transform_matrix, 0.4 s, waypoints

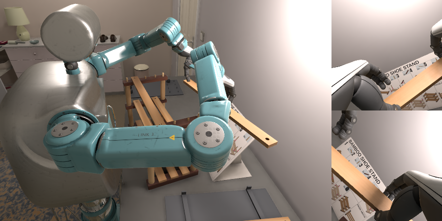R 536 -87 393, -1 0 -100, 99 15 -1, 31, tips 15 24 124, 21 70 125, 4 71 125. L 511 85 430, 2 -16 -99, -99 -15 0, 47, tips 15 -16 124, 22 -78 126, 4 -78 125. Base. Camera 164 -612 767, 25 80 -55, 96 -29 0
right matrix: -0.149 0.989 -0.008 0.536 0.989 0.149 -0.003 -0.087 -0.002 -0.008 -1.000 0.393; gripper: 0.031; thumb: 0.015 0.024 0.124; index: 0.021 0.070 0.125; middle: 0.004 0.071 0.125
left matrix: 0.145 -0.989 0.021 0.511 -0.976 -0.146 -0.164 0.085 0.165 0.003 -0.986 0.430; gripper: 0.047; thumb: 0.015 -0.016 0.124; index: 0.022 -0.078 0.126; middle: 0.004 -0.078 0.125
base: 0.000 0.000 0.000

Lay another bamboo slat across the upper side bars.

right matrix: -0.156 0.988 -0.005 0.535 0.988 0.156 -0.002 -0.087 -0.001 -0.006 -1.000 0.394; gripper: 0.016; thumb: 0.017 0.052 0.115; index: 0.020 0.053 0.120; middle: 0.004 0.061 0.122
left matrix: 0.153 -0.988 0.023 0.510 -0.974 -0.154 -0.164 0.086 0.165 0.003 -0.986 0.430; thumb: 0.015 -0.015 0.124
base: -0.015 0.022 -0.008
